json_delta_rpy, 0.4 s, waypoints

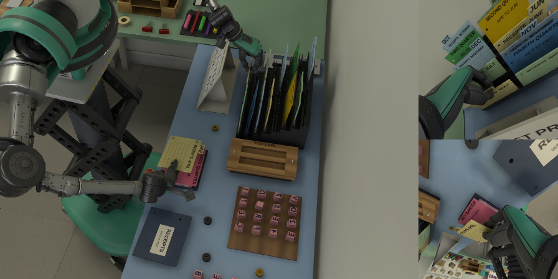R 341 -178 82, -1 98 -18, -9 -18 -98, 0, tips 15 38 124, 24 51 126, 7 54 125, -10 43 56, -22 42 51. L 483 266 116, 4 0 -100, -100 -5 -4, 0, tips 15 -40 125, 24 -54 125, 7 -54 126, -10 -43 56, -22 -42 51. Base. Camera 630 -882 1184, -15 59 -79, 97 25 0

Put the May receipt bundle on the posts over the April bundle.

{"right": {"position": {"x": 0.1, "y": 0.2, "z": -3.4}, "rotation": {"roll": -0.8, "pitch": 0.0, "yaw": -0.1}, "thumb": {"thumb_x": 2.1, "thumb_y": 13.6, "thumb_z": -4.9}, "index": {"index_x": -2.5, "index_y": -8.5, "index_z": -3.2}, "middle": {"middle_x": -0.9, "middle_y": -5.6, "middle_z": -3.1}, "ring": {"ring_x": -0.1, "ring_y": 0.2, "ring_z": 0.0}, "little": {"little_x": 0.4, "little_y": 0.0, "little_z": -0.1}}, "left": {"position": {"x": 0.0, "y": 0.0, "z": 4.7}, "thumb": {"thumb_x": 1.0, "thumb_y": -13.4, "thumb_z": -4.5}, "index": {"index_x": -1.5, "index_y": 6.4, "index_z": -2.3}, "middle": {"middle_x": -0.9, "middle_y": 6.9, "middle_z": -3.1}, "ring": {"ring_x": -0.2, "ring_y": -0.3, "ring_z": -0.1}, "little": {"little_x": 0.4, "little_y": 0.0, "little_z": -0.1}}, "base": {"forward": 0.1, "left": -0.1, "turn_left": 0.0}}
